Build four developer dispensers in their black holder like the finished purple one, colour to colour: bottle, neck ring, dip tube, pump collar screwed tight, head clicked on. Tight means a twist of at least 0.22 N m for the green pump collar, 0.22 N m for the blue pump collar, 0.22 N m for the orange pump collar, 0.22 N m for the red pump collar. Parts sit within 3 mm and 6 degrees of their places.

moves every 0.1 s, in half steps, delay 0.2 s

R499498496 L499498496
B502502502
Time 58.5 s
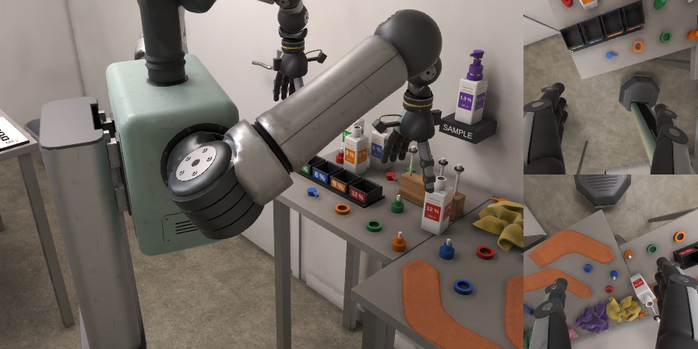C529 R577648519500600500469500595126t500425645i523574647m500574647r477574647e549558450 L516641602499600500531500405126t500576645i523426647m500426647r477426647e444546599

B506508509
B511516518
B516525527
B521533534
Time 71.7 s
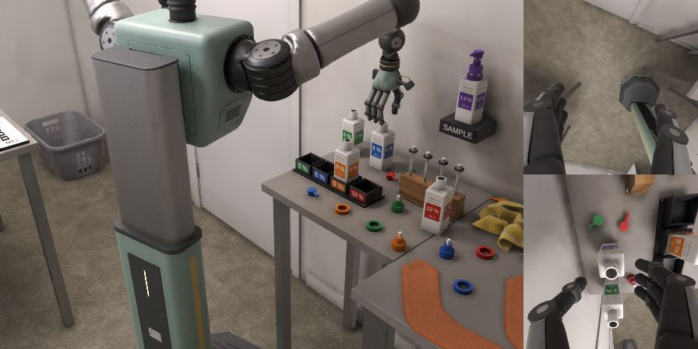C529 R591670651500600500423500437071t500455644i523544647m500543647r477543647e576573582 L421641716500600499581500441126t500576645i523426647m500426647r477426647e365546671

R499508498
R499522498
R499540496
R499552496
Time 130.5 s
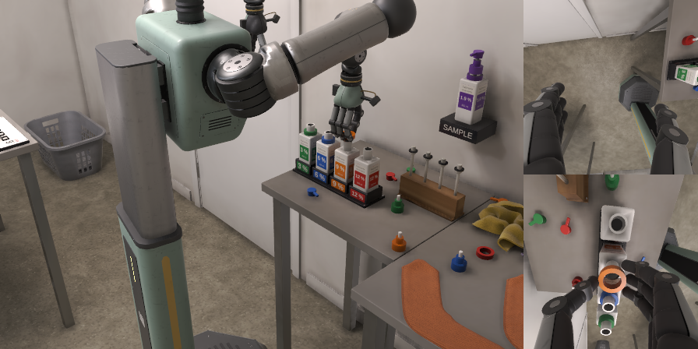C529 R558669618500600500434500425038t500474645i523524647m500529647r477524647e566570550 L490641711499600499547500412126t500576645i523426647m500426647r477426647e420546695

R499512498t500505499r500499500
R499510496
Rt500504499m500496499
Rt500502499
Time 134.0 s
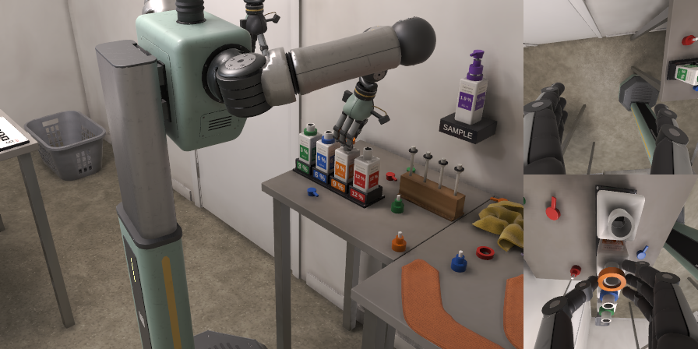C529 R559675618480596519434501425037t500474645i523525646m500528647r477524647e573580533 L490641711499600499547500412126t500576645i523426647m500426647r477426647e420546695

R499518496t500501500m500499500e500506506
Rt500500501m500499500
Rt500499500i500501501m500501500r500501500
Ri500502502
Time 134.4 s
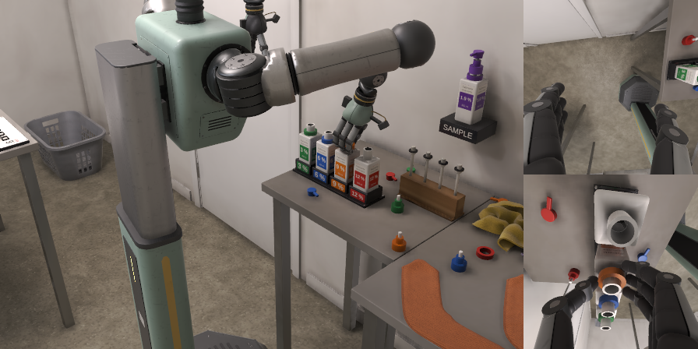C529 R558678617480596518434501425037t500473645i523524645m500528647r477524647e573582534 L490641711499600499547500412126t500576645i523426647m500426647r477426647e420546695

Rt500499500i500503502m500502500r500502500
Rt500498500i500504502r500502500
Rt500494500i500508502m500505500r500506500
Rt500491500i500513502m500508500r500509500
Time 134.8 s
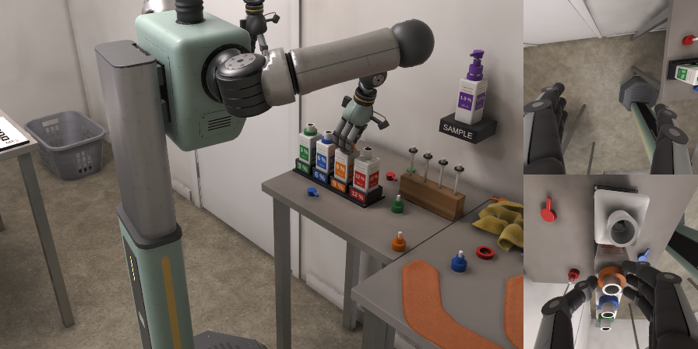C529 R558678617480596518434500425040t500472645i523524645m500530647r477525647e573582534 L490641711499600499547500412126t500576645i523426647m500426647r477426647e420546695

Rt500491500i500517503r500509500
Ri500518503m500504500
Ri500517503m500501500
Ri500513502m500499500
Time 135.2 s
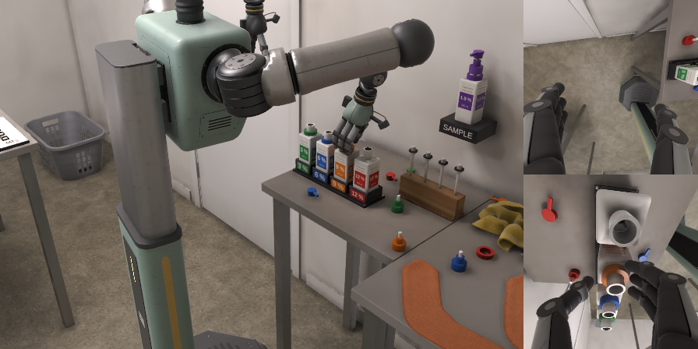C529 R559678618480596518434501425054t500465645i523531645m500537647r477534647e573582535 L490641712499600499547500412126t500576645i523426647m500426647r477426647e420546695

Ri500511502
hold
Ri500507502m500498500
Ri500505502
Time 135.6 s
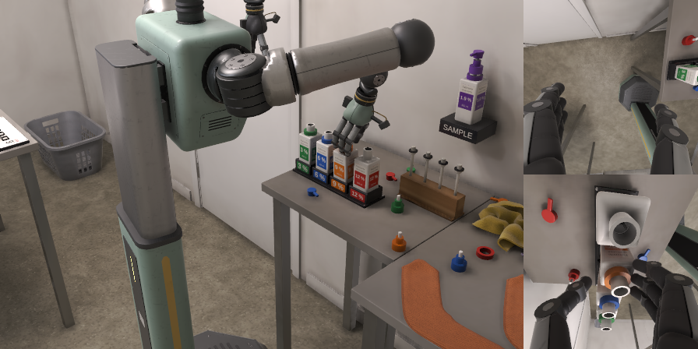C529 R559678617480596518434500425057t500463645i523540646m500537647r477536647e573582535 L490641711499600499547500412126t500576645i523426647m500426647r477426647e420546695

Ri500498501
Ri500492499
Ri500491499m500500499
R499496496
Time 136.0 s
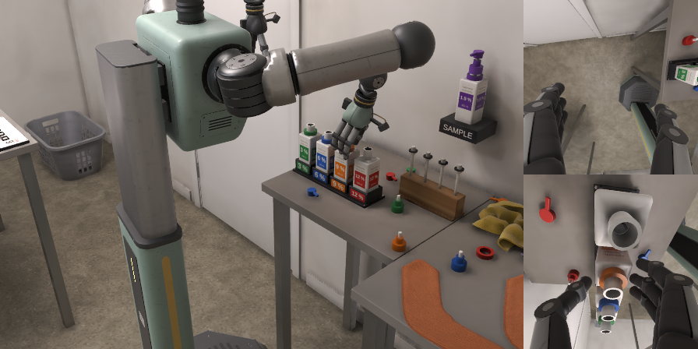C529 R559680618480596518434501425056t500462645i523544648m500536647r477536647e573582534 L490641712499600499547500412126t500576645i523426647m500426647r477426647e420546695

Rm500501500
hold
R499498498
hold
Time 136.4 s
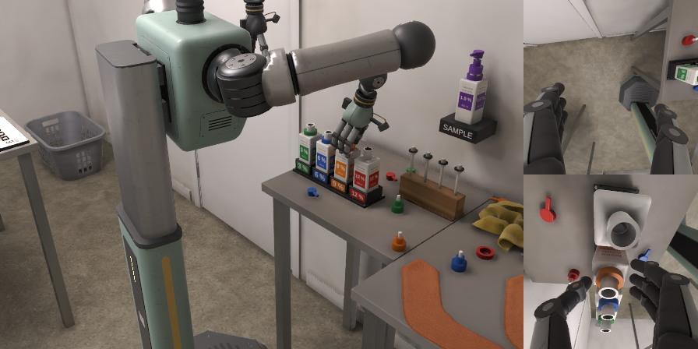C529 R559679617480596519434501425056t500462645i523537647m500536646r477536647e573582534 L490641711499600499547500412126t500576645i523426647m500426647r477426647e420546695

R499496496
R499484496
R503470492
R525464469499500498500
R545466444497500497500
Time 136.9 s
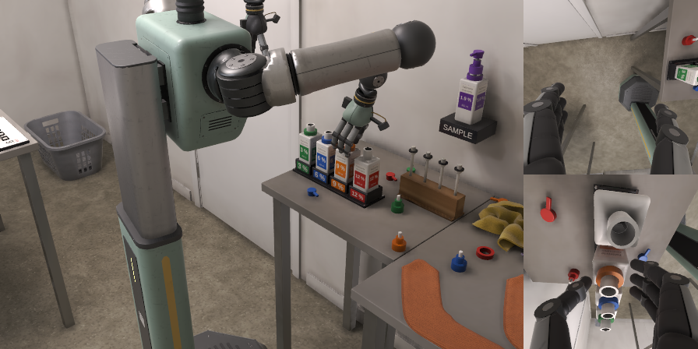C529 R559678617480596519434501425056t500462645i523537647m500536647r477536647e573582533 L490641712499600499547500412126t500576645i523426647m500426647r477426647e420546695

R560480423496500495500
R568494416495500493500
R570500415493500494500e497490448
R570498415493500494500e494486451
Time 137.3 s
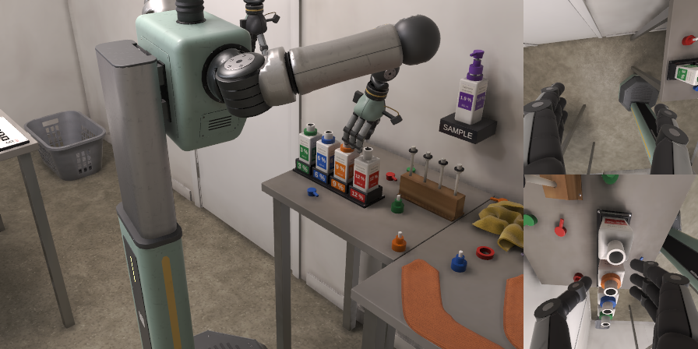C529 R567672607483597517434501425056t500462645i523537647m500536647r477536647e573577524 L490641712499600499547500412126t500576645i523426647m500426647r477426647e420546695

R568498416493500494500e494490455
R570500415495500493500e494496455
R570506415495500493500e494498462
R569512418493500494500
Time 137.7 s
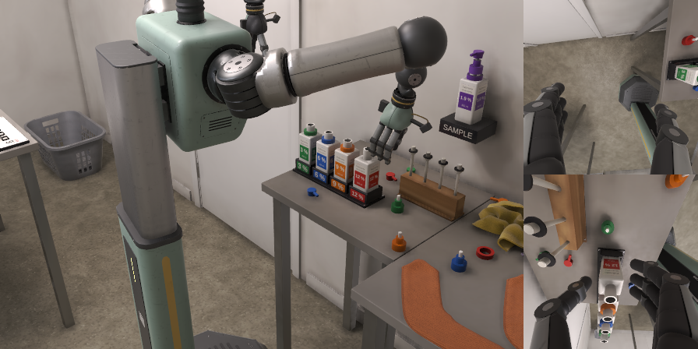C529 R583672588487598513434501425056t500462645i523537647m500536647r477536647e572575512 L490641711499600499547500412126t500576645i523426647m500426647r477426647e420546695

R568524420493500494500
R568536420495500493500
R564544422496500495500e503538475
R562548422496502495500e505540485
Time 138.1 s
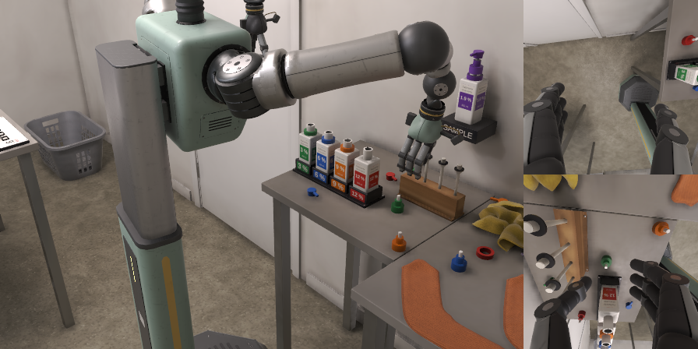C529 R598675570491599509434501425056t500462645i523537647m500536647r477536647e570576504 L490641711499600499547500412126t500576645i523426647m500426647r477426647e420546695

R561550425495502493500e505542490
R562548427495500493500e505538496
R561550425493500494500e505534502
R560546428495500493500e505542502
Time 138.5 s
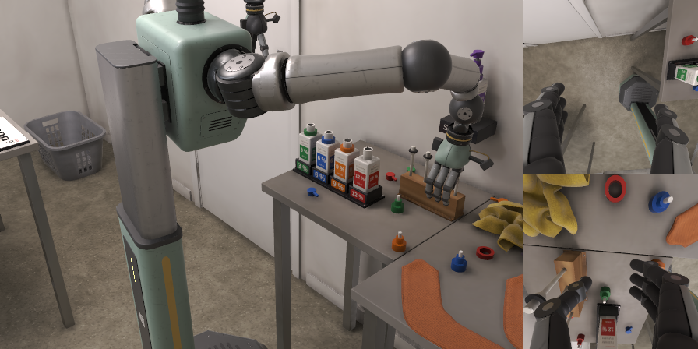C529 R613685554494600506434501425056t500462645i523537647m500536647r477536647e571584499 L490641711499600499547500412126t500576645i523426647m500426647r477426647e420546695

R558546428495500493500e506542504
R554542434495500493500e506534515
R540532453e506528517
R525518469497500497500e505530513
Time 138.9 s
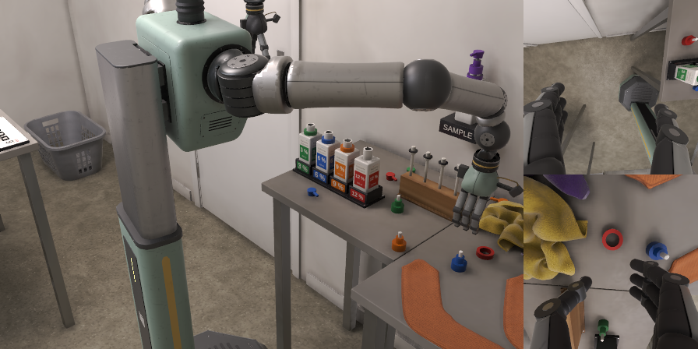C529 R626696537498600502434500425056t500462645i523537647m500536647r477536647e572592498 L490641711499600500547500412126t500576645i523426647m500426647r477426647e420546695

R509506486e503520507
Re500506506
hold
hold
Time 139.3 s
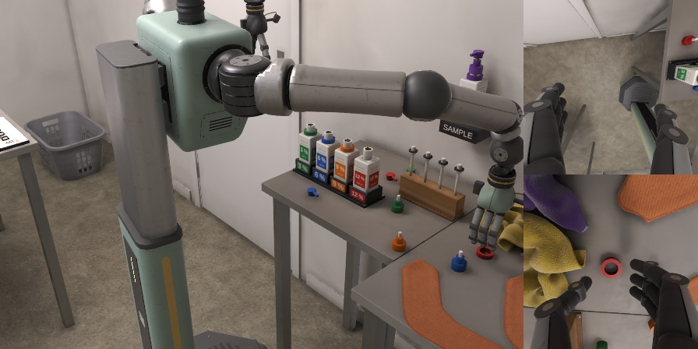C529 R633701530500600500434500425056t500462645i523537647m500536647r477536647e572597500 L491641711499600500547500412126t500576645i523426647m500426647r477426647e420546695

hold
hold
R496498501
R497500503
hold
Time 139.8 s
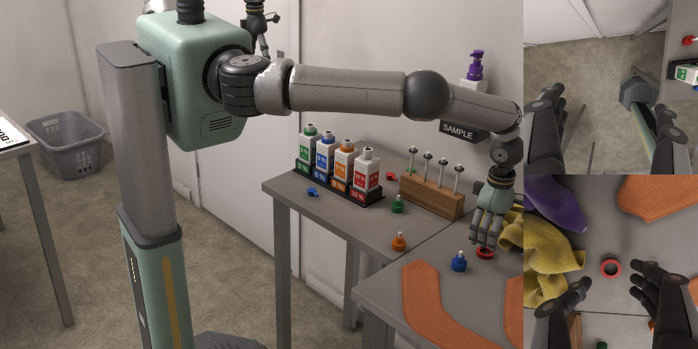C529 R633701530500600500434500425056t500462645i523537647m500536647r477536647e572597500 L490641711499600499547500412126t500576645i523426647m500426647r477426647e420546695

hold
hold
R497508499t500503500i500496500m500497500r500497500
R496522500t500506499i500497499
R496538500t500502500i500498500m500499500r500499500
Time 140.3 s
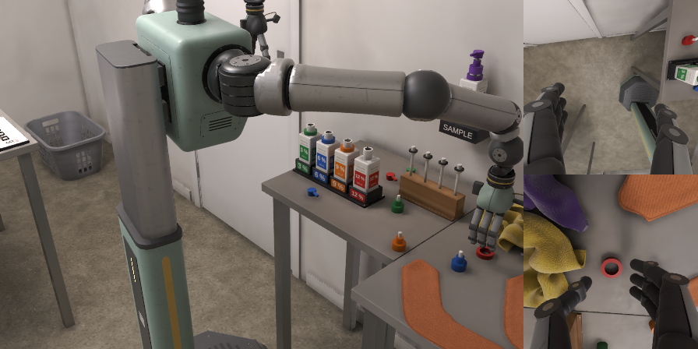C529 R633701530500600500434500425056t500462645i523537647m500536647r477536647e572597500 L490641711499600499547500412126t500576645i523426647m500426647r477426647e420546695

R497544499t500503500i500497500m500497500r500497500
R497538499t500505500i500495500m500495500r500495500
R497524499m500495500
R497510499t500506500i500494500m500495500r500495500
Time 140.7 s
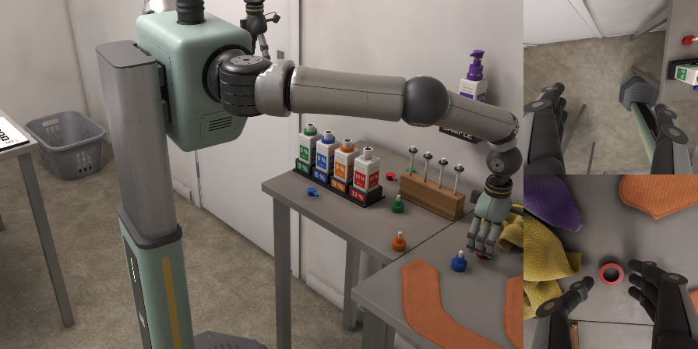C529 R633709530500600500434500425051t500466645i523534647m500534647r477534647e573602502 L490641711499600500547500412126t500576645i523426647m500426647r477426647e420546695

Rt500505500i500495500m500495500r500495500
Rt500502500i500499500m500499500r500499500
Rt500511497i500495499m500494499r500494499
Rt500517495i500491498m500491498r500491498
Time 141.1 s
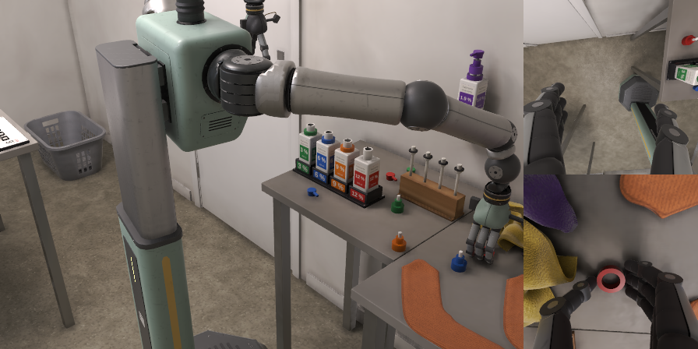C529 R632712530500600500434500425040t500471645i523527647m500529647r477528647e573604503 L490641711499600500547500412126t500576645i523426647m500426647r477426647e420546695

R499498498t500516495
R497492499t500511497
R497484499t500505499i500499500m500490498r500499500
R497468499t500503499i500501500m500491498r500501500
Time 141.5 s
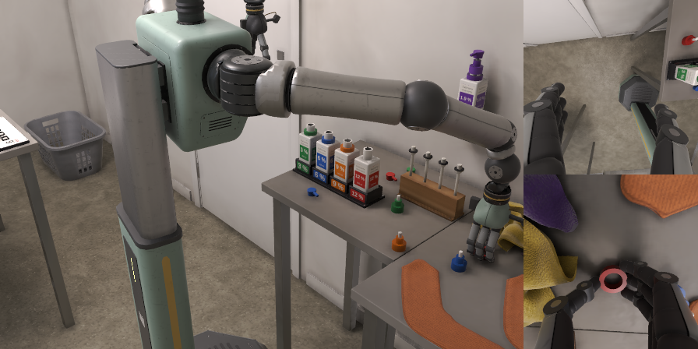C529 R633712530500600500434500425034t500478644i523520645m500529647r477520645e573604503 L490641711499600499547500412126t500576645i523426647m500426647r477426647e420546695

R497460499t500502500i500502501m500492499r500502501
R499464498t500501500m500493499
R497476499t500500501i500502501r500502501
R498486501i500502500m500494499r500502500
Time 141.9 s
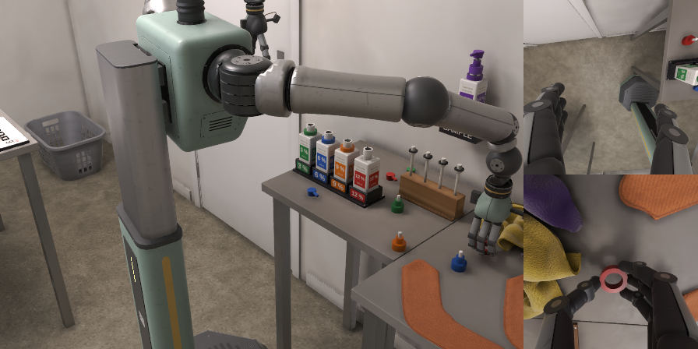C529 R633707530500600500434500425035t500477644i523520645m500530647r477520645e572600501 L490641711499600500547500412126t500576645i523426647m500426647r477426647e420546695

Rt500500499i500502500r500502500
Rt500501499
Rm500496499
R496496500t500501500i500501500
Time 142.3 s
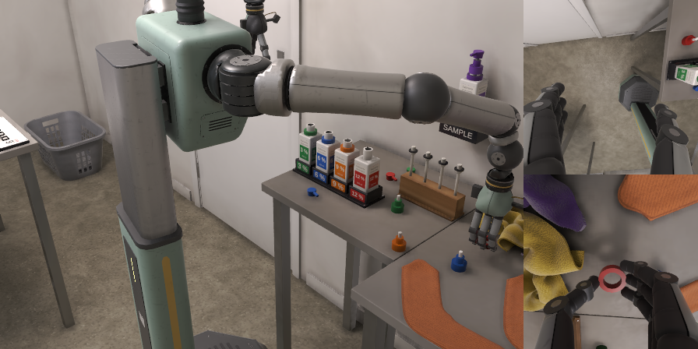C529 R633704530500600500434500425036t500475645i523523646m500528647r477522646e572599500 L490641711499600499547500412126t500576645i523426647m500426647r477426647e420546695

R490490506r500501500
R483480517
R470462533
R456446547
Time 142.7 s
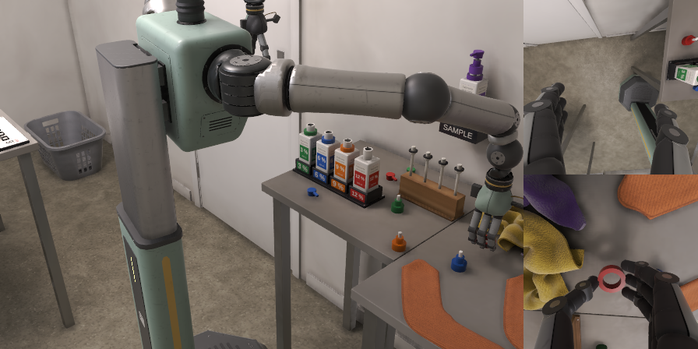C529 R632703531500600500434500425036t500474645i523524646m500528647r477523646e572598500 L490641711499600500547500412126t500576645i523426647m500426647r477426647e420546695

R447436557
R443432558
R444432560
R445432562e499456515
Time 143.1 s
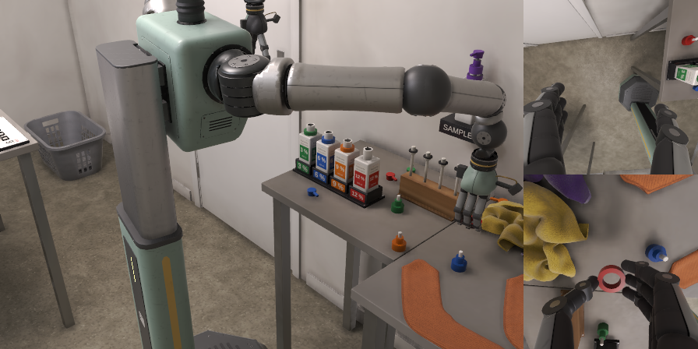C529 R624693541500600500434500425036t500474645i523524646m500527647r477524646e571592497 L490641711499600499547500412126t500576645i523426647m500426647r477426647e420546695

R444434560e499450520
R443434563e498444529
R438440567e498448535
R436450568e500460539
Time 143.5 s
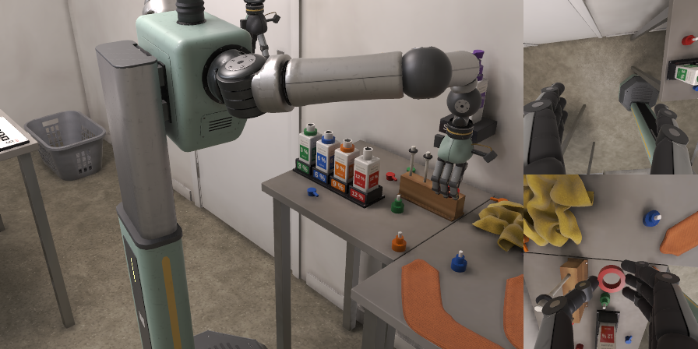C529 R612678554501600500434500425036t500474645i523524646m500527647r477524646e570584498 L490641711499600499547500412126t500576645i523426647m500426647r477426647e420546695

R434460573e499458548
R434472573e501468553
R431482576e503482559
R428492579e505492562
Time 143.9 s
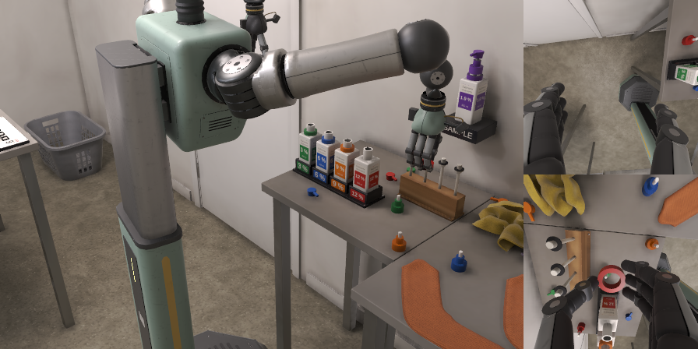C529 R598667570501600500434500425036t500474645i523524646m500527647r477524646e570573505 L490641711499600499547500412126t500576645i523426647m500426647r477426647e420546695

R429500577e504496565
R431504576
R433510571
R439514564
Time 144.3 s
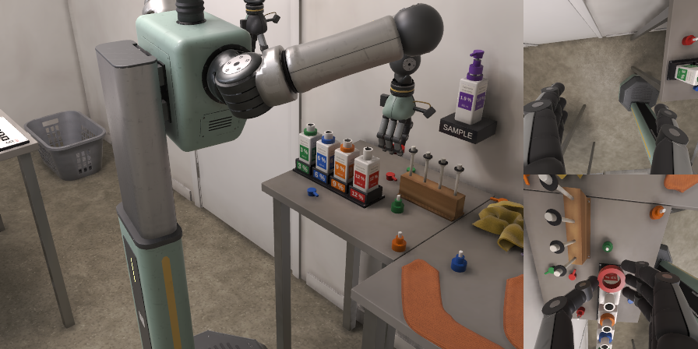C529 R583665587501600499434500425036t500474645i523524646m500527647r477524646e570570518 L490641711499600499547500412126t500576645i523426647m500426647r477426647e420546695

R459514544
R477510524
R488504509
R494500502503500501500
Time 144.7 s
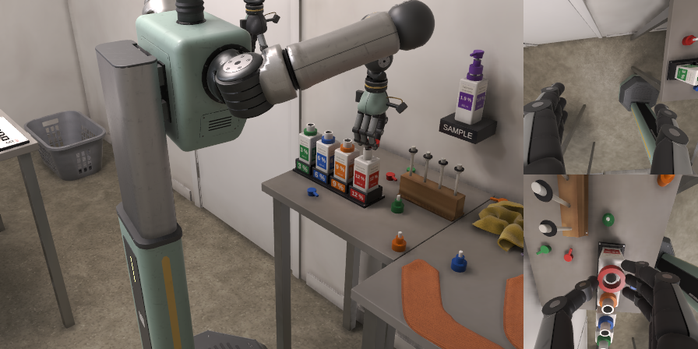C529 R571668601501600499434500425036t500474645i523524646m500527647r477524646e571572532 L490641712499600499547500412126t500576645i523426647m500426647r477426647e420546695

hold
hold
hold
hold
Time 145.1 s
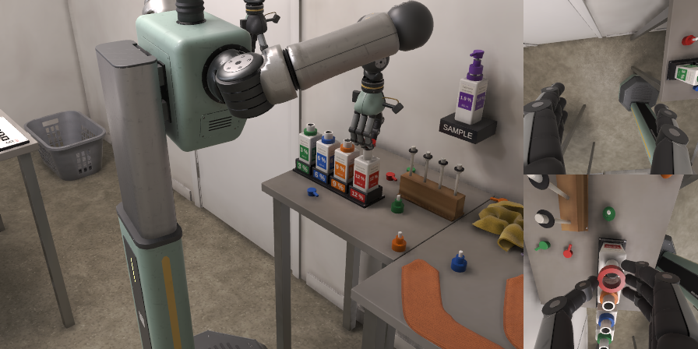C529 R570669603500600500434500425036t500474645i523524646m500527647r477524646e571572533 L490641711499600499547500412126t500576645i523426647m500426647r477426647e420546695

hold
R500500494
hold
hold
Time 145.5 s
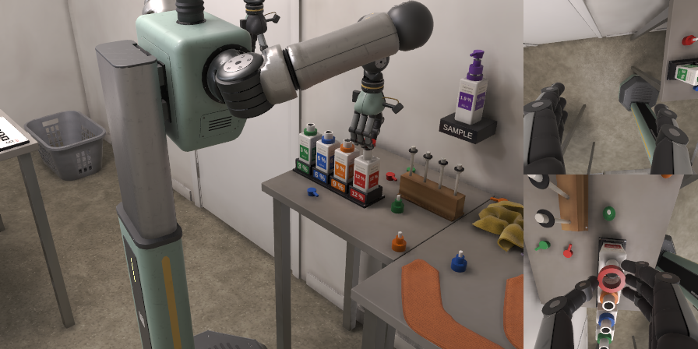C529 R570669603500600500434500425036t500474645i523524646m500527647r477524646e571572533 L490641712499600499547500412126t500576645i523426647m500426647r477426647e420546695

hold
R499504496
R499510496
R499514496
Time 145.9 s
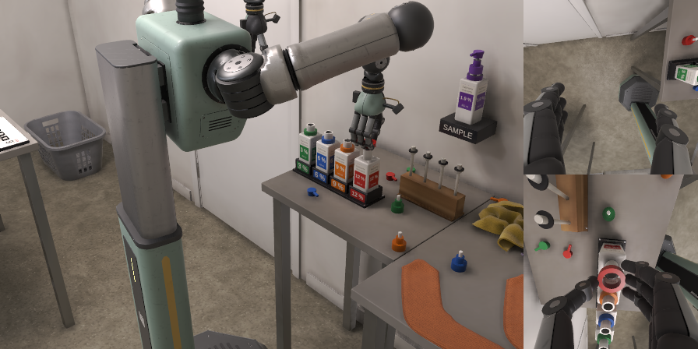C529 R570669603500600500434500425036t500474645i523524646m500527647r477524646e571572533 L490641711499600499547500412126t500576645i523426647m500426647r477426647e420546695

R499512496
R499510496
R499510498
R499506498
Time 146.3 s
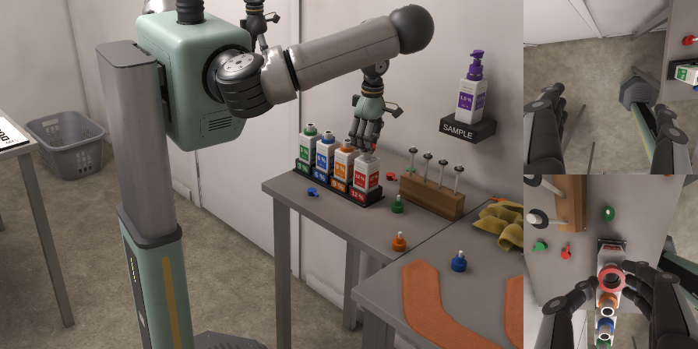C529 R570672603500600500434500425036t500474645i523524646m500527647r477524646e571574533 L490641712499600499547500412126t500576645i523426647m500426647r477426647e420546695

hold
hold
R499512496
R499524496
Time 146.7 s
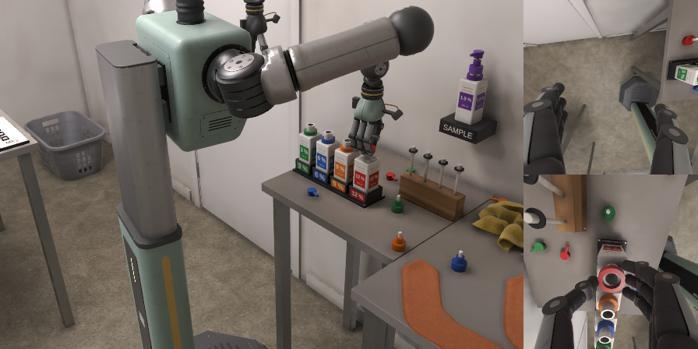C529 R570673603500600500434500425036t500474645i523524646m500527647r477524646e571575534 L490641712499600499547500412126t500576645i523426647m500426647r477426647e420546695

R499526496
R501522497m500498499
R499512496t500501500m500499500
R499502496t500499500m500501500
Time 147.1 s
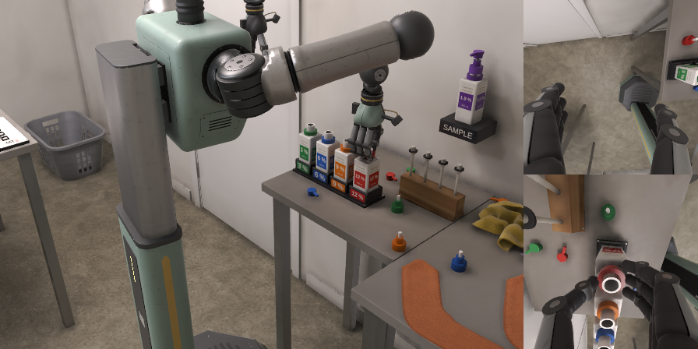C529 R570678603500600500434500425036t500474645i523524646m500527647r477524646e572577534 L490641711499600499547500412126t500576645i523426647m500426647r477426647e420546695

Ri500501500r500501500
Rt500498500i500502500m500501500r500502500
Rm500501500
Rt500496500i500504500m500503500r500504500
Rt500493500i500507500m500506500r500507500
Rt500491500i500510500m500509500r500510500
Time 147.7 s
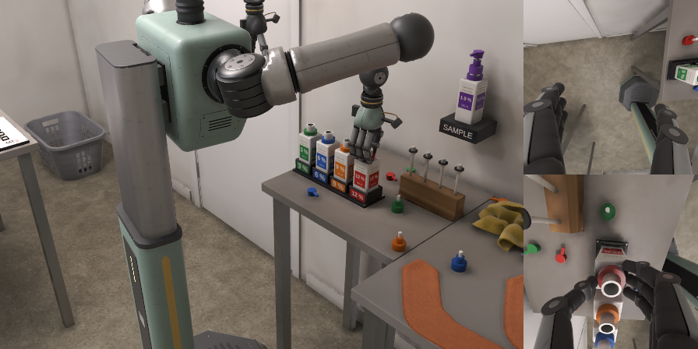C529 R570679603500600500434500425039t500472645i523525646m500529647r477525646e572578534 L490641711499600499547500412126t500576645i523426647m500426647r477426647e420546695

Rm500506499
Rm500503499
Rm500500499
Rm500499500
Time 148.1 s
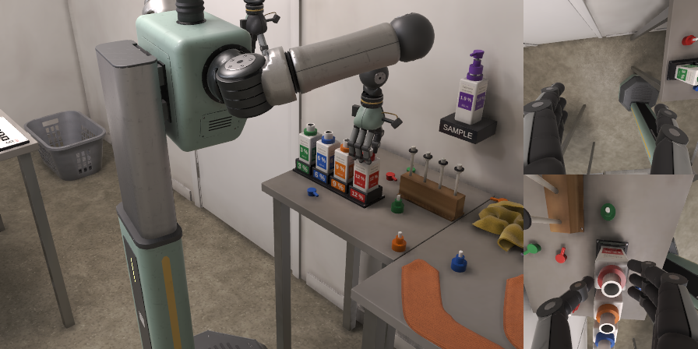C529 R570679603500600500434500425054t500465645i523534646m500536647r477534646e572578534 L490641712499600499547500412126t500576645i523426647m500426647r477426647e420546695

hold
Rm500500501
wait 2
R499484498
R506470498500502500500t500502500i500499501m500498500r500499501e494478502
R530456499496506501500t500506500i500495501m500495500r500495501
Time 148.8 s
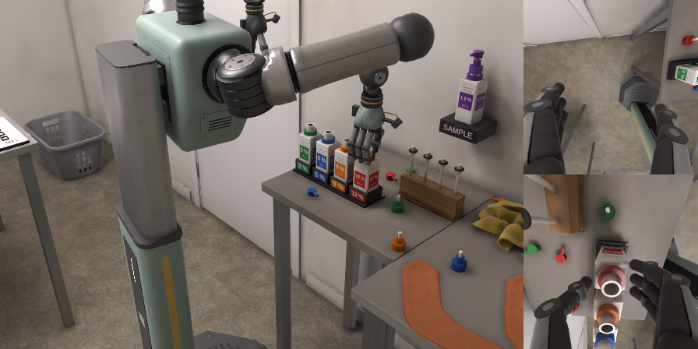C529 R570679603500600500434500425056t500463645i523536646m500536647r477536646e572578534 L490641712499600499547500412126t500576645i523426647m500426647r477426647e420546695

R556452502495508504500t500509500i500492500m500491500r500491500
R579460506494512507500t500511500i500489500m500489500r500489500e487476528
R596474506494514507500t500512500i500488500m500488500r500488500e483478550
R602486508494514507500t500505499i500498500m500498500r500498500e484496564
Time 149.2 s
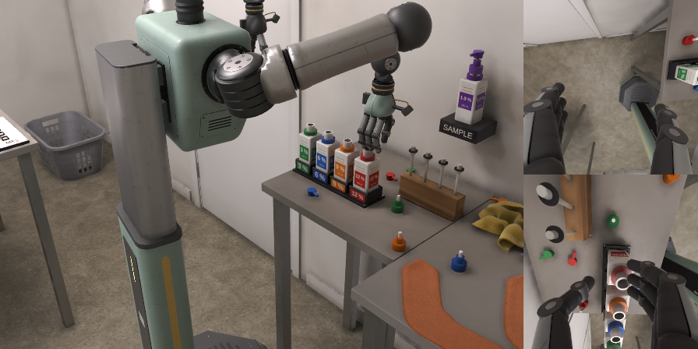C529 R579670603498600498431497428045t500468645i523531647m500531647r477530647e571573535 L490641711499600499547500412126t500576645i523426647m500426647r477426647e420546695

R592494505494514507500t500512496i500494498m500494498r500494498
R567498502495510504500t500503500i500497500m500497500r500497500
R541498501498506501500t500505499i500496499m500497499r500497499
R518498497t500510497i500494499m500494499r500494499
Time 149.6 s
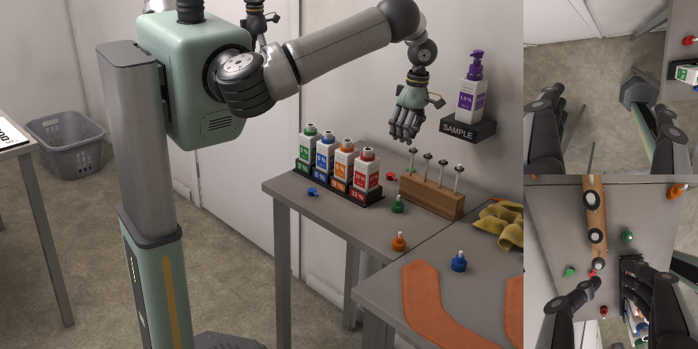C529 R599667605491599493424489436026t500479644i523523646m500522646r477522646e567572547 L490641712499600499547500412126t500576645i523426647m500426647r477426647e420546695

Rt500499500i500501500m500501500r500501500
Ri500500501m500500501r500500501
Rt500494502
Rt500499502
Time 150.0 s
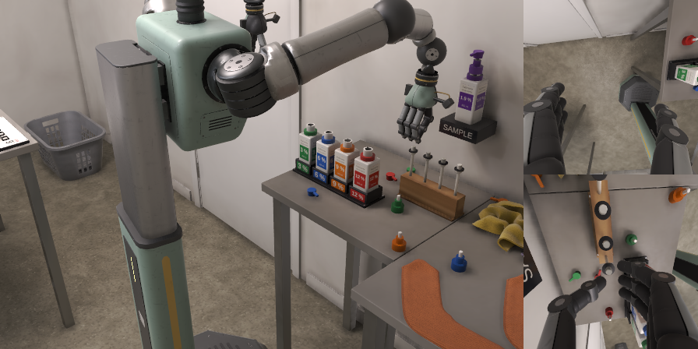C529 R603667605491599493423489438018t500483643i523519646m500519646r477519646e566574552 L490641711499600499547500412126t500576645i523426647m500426647r477426647e420546695

R497508499t500503501i500496500m500496500r500496500
R497518497i500495500m500495500r500495500
R497528497t500503499i500497499m500497499r500497499
R498534494t500501500i500499500m500499500r500499500
